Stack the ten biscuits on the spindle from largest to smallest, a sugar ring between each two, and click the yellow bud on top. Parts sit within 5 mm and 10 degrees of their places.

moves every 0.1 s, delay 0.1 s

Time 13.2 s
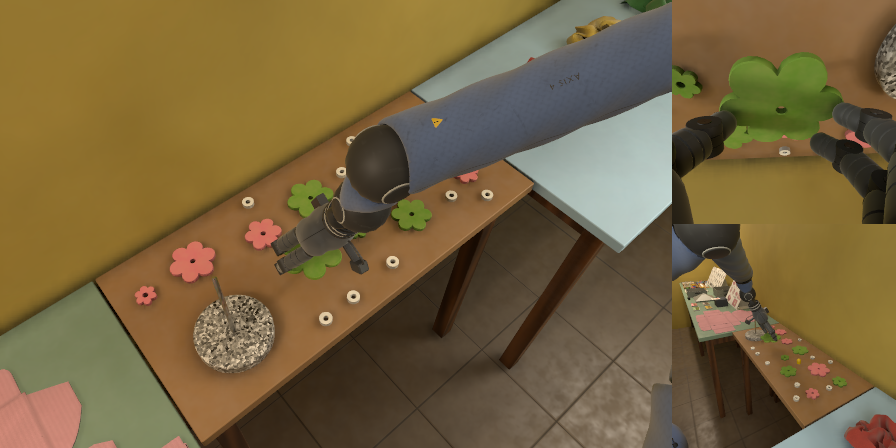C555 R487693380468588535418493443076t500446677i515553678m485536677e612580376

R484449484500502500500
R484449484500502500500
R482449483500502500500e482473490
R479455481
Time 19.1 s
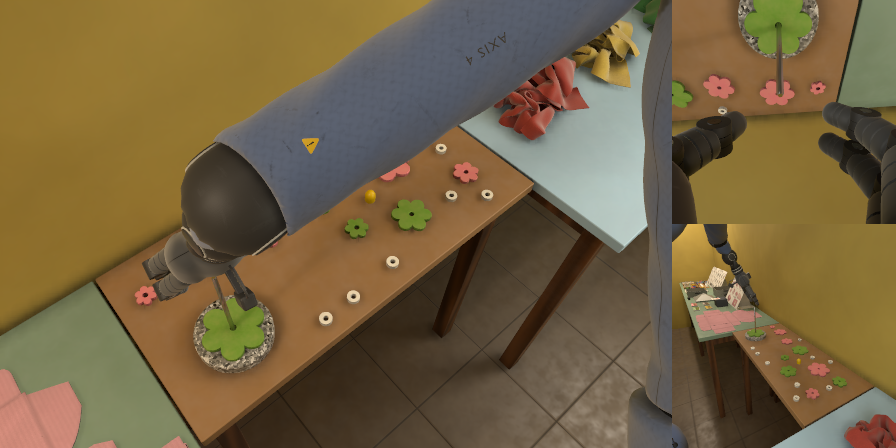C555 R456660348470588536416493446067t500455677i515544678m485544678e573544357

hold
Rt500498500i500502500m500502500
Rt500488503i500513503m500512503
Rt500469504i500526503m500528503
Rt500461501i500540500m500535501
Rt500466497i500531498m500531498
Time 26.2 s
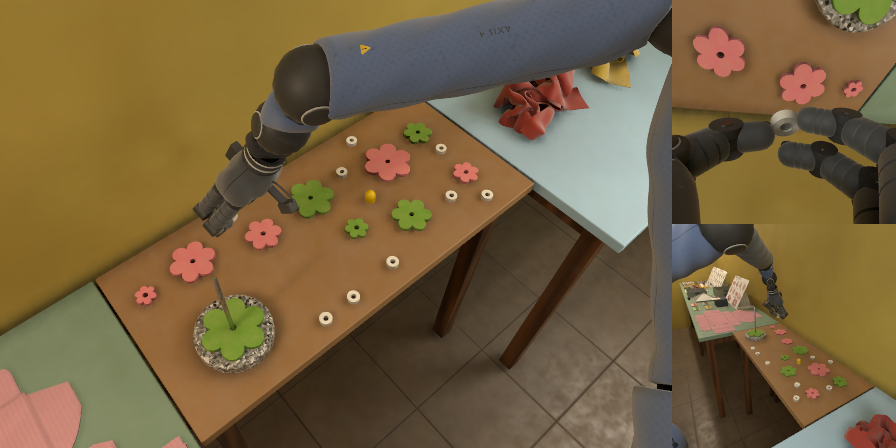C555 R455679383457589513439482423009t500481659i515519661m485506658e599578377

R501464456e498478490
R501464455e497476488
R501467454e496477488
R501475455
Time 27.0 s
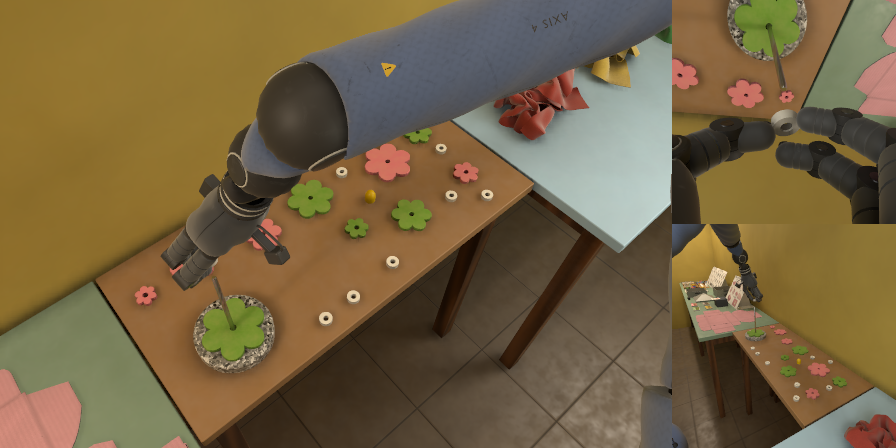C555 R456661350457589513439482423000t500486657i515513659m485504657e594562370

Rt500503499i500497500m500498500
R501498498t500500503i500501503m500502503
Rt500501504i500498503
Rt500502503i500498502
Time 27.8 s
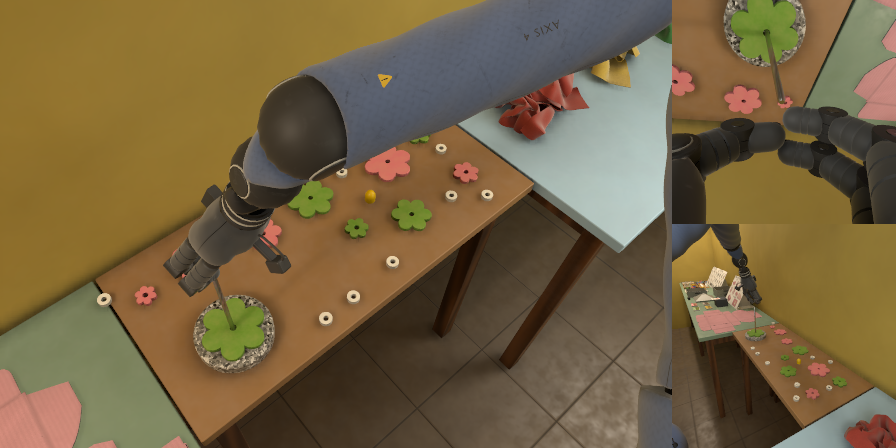C555 R456663350457589512440481423000t500490658i515508660m485505660e594563370

hold
R501494499t500503498i500498498m500497498
R500485499t500495500i500506500m500505500
R494480500t500486502i500515501m500515501
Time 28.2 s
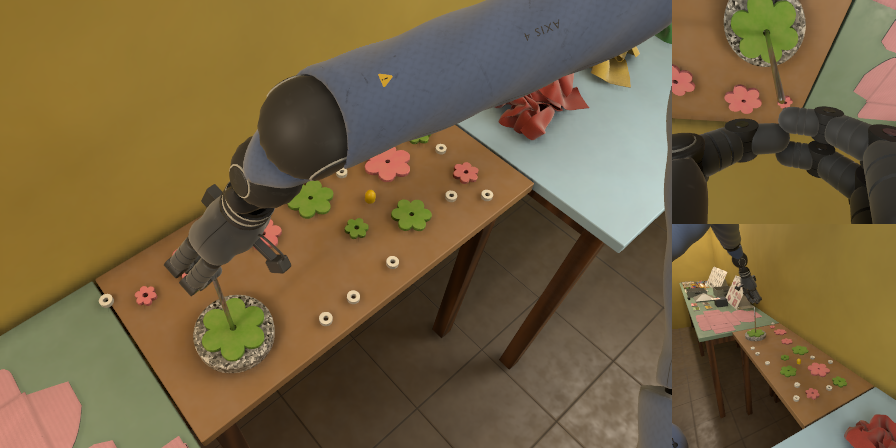C555 R456662350457589512440481423000t500493657i515505658m485504659e595562369

R481485504t500482502i500515501
R468498507i500515502m500516502
R462516509t500492501m500510501
R461529510
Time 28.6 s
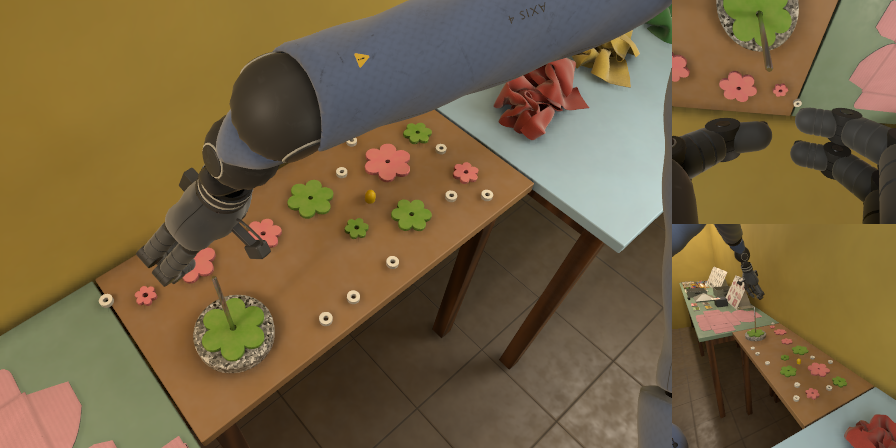C555 R446659352457590512439482423023t500475658i515521660m485520660e583558368

R463534509t500499500
R465534509
R465534508e459511503
R465535508e458512501
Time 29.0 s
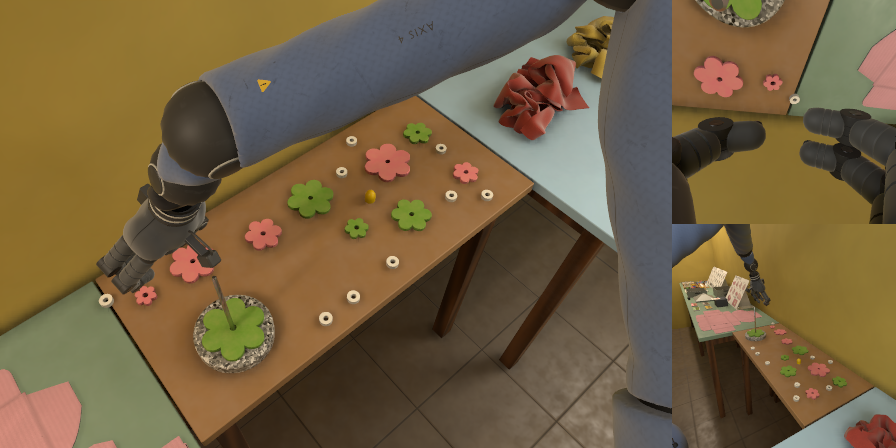C555 R429674357458590512439482423029t500474658i515525660m485524660e563560368

R465536508
R465536509
R465535509
R465535509
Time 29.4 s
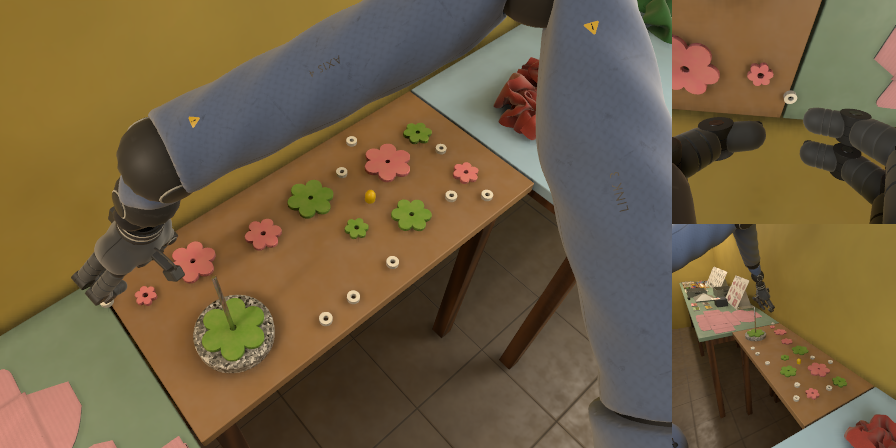C555 R413690361458590512439482423029t500474658i515525660m485525660e544565367

R466536508
R468537508
R472538507
R479535505
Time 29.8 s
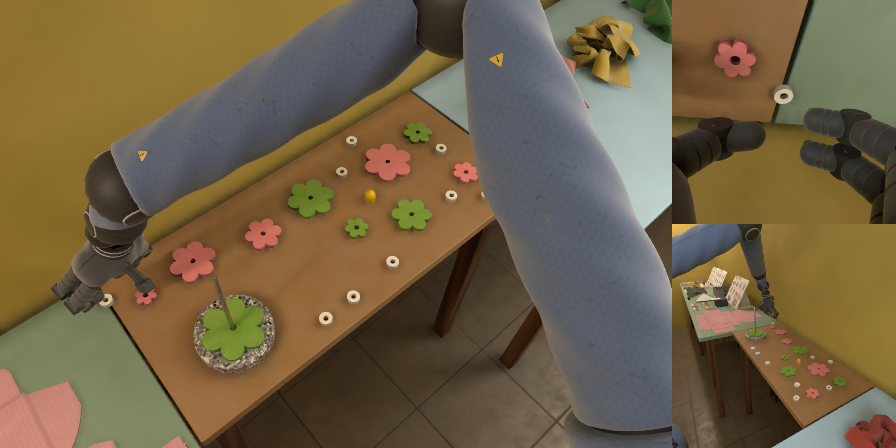C555 R398707365458590512439482423029t500474658i515525660m485525660e526573365

R490526502
R497515501
R500506500
R501500499
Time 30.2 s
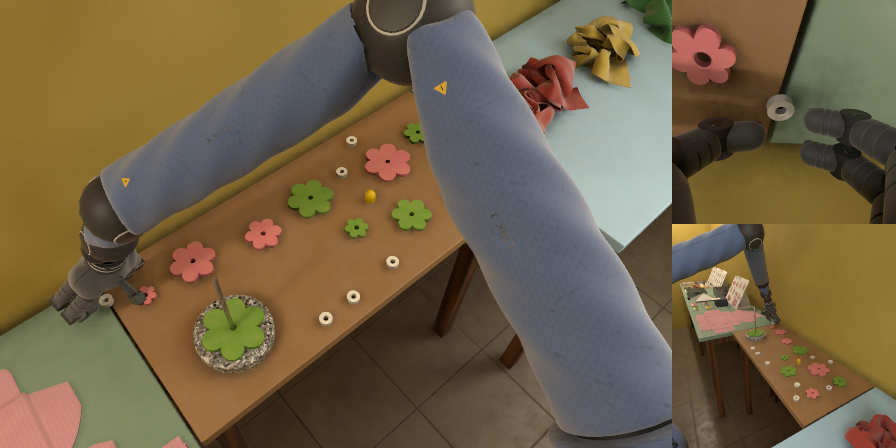C555 R393717367457590512439482423029t500474658i515525660m485525660e521578365

hold
hold
R503505499t500506500i500495500m500495500
R504511498
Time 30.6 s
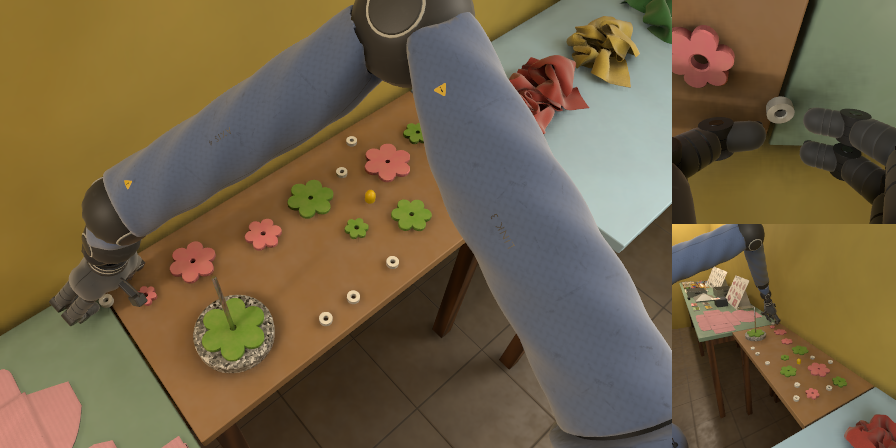C555 R393718367457589513439482423028t500474658i515525660m485525660e521579365

R504508499i500495500m500495500
R502501499t500503500i500495500m500495500
Ri500495500m500495499
Rt500502500m500495499
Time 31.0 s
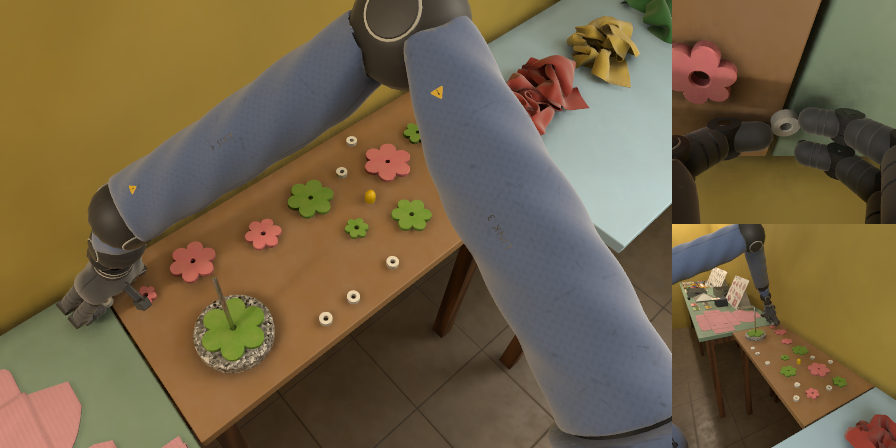C555 R394720366457589512439481423017t500480658i515519660m485518660e521580366

Rt500498500i500500501m500495500
Rm500495500
Rm500496500
Rm500495500
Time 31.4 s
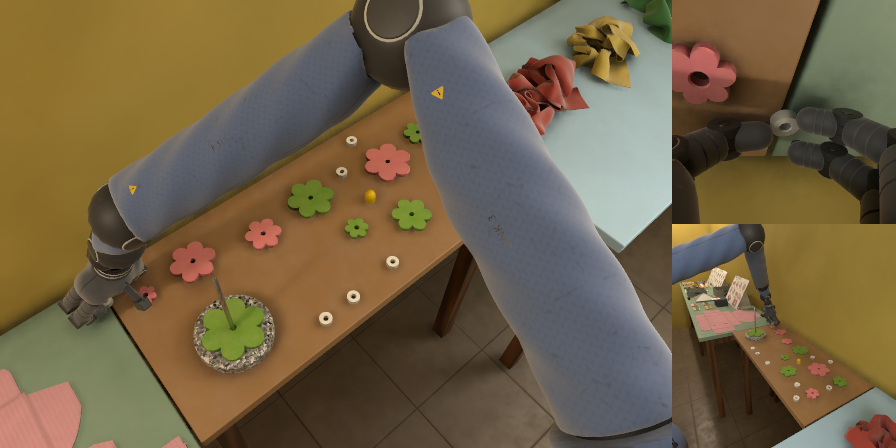C555 R394720366457589512439481423015t500479658i515519660m485513660e521580366

Ri500501500m500495500
R501500500t500501500i500499500m500499500
Rt500504499i500497499m500499499
Rt500507498i500495499m500498498
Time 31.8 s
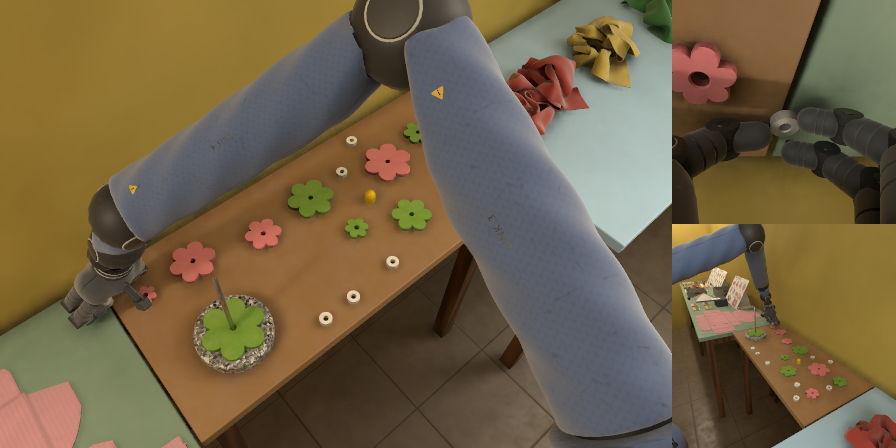C555 R394721366457589512439481423011t500480658i515519659m485509659e521580366

R501499500t500508497i500493498m500496497
R501498500
R501496499t500507497i500492498m500497499
R500493499i500491497
R500489499
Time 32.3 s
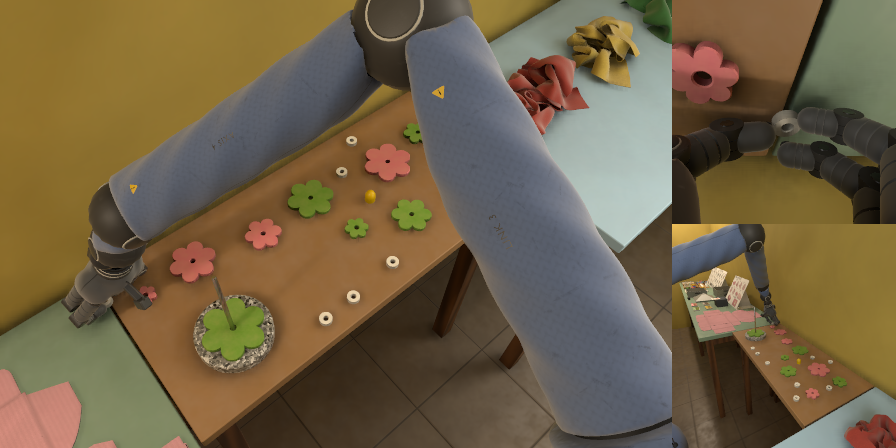C555 R395720366457589512439481423008t500482658i515520661m485505657e522579366

R501487499t500503498i500492496m500501501
R501487499t500502499i500493497m500502502
R501488499
hold
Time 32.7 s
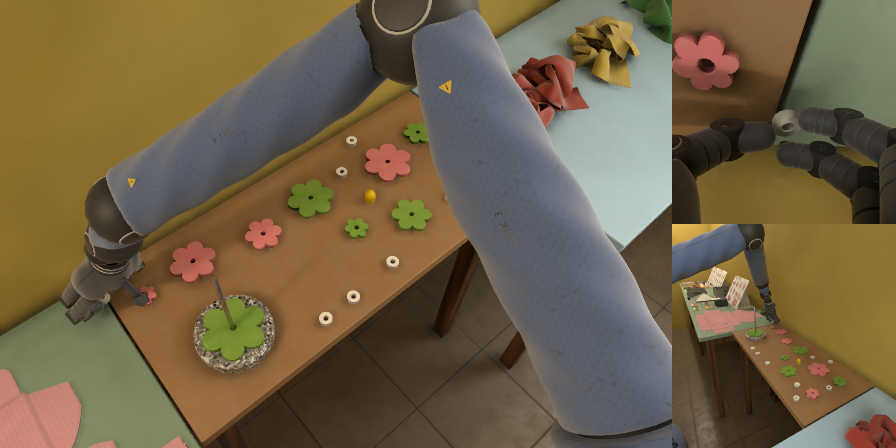C555 R395716366457589513439481423009t500482659i515519661m485506658e523577365

Rt500503498m500501500
hold
R500498499
hold
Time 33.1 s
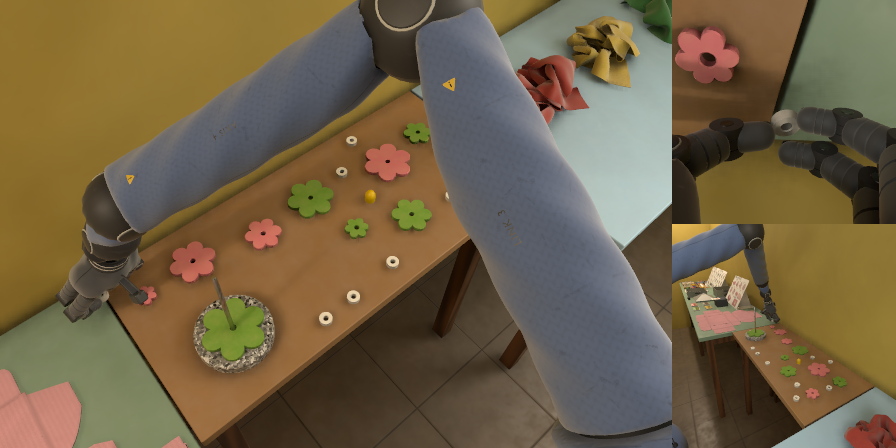C555 R394715366457589513439482423009t500481659i515519661m485507659e523577365

hold
R503488499
R507476498e509490499
R517465495
R526460492t500504498
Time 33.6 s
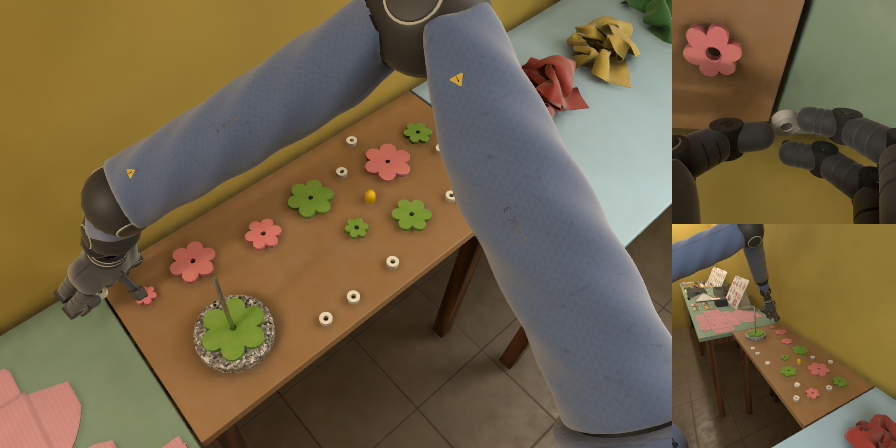C555 R396709366457589512439481423009t500481659i515519661m485507659e529572365

R534459491
R538461489t500505498i500493497m500499500
R540463489t500505497i500492496m500498499
R540462489t500506497
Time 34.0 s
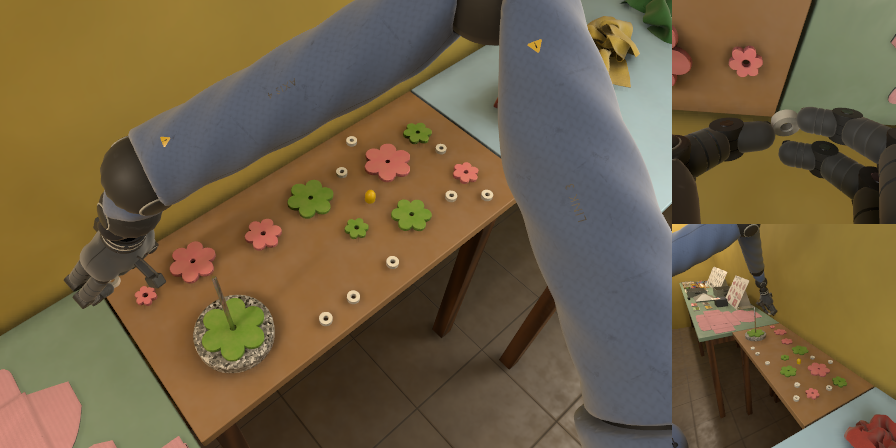C555 R411692362456589512440481423009t500481659i515519661m485506659e548566369

R541462489t500507497i500491496m500498499
R540462488t500507496i500491495m500498499
R540463488
R539464489t500508496i500489495m500498499e541499504
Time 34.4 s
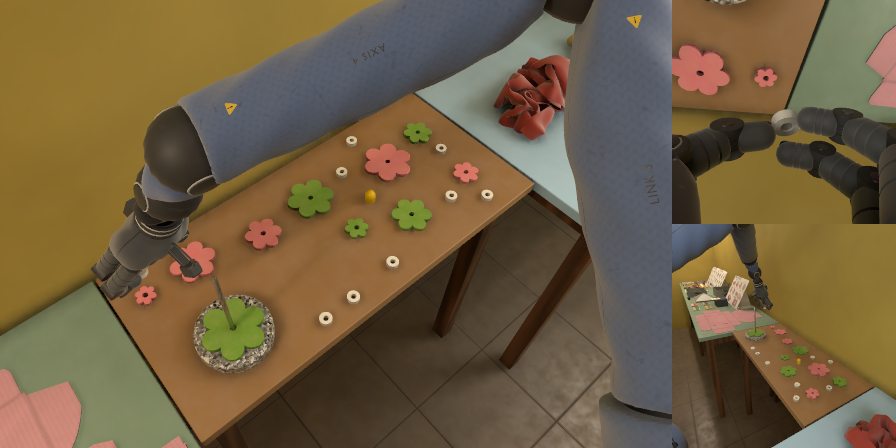C555 R428676357456589512440481422008t500482659i515519661m485504658e569563370

R539466489e540504505
R539468489e539504503
R540474489
R540480488
